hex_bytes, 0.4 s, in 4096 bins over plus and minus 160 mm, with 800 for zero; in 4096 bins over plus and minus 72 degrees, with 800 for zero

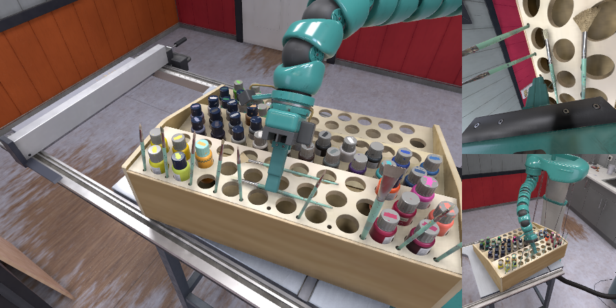R 46 416 343, -25 77 -59, 30 64 71, 0. Camera 609, -4 70 71, 100 6 0

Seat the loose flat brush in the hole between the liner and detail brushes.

80581781B80080180CFFF
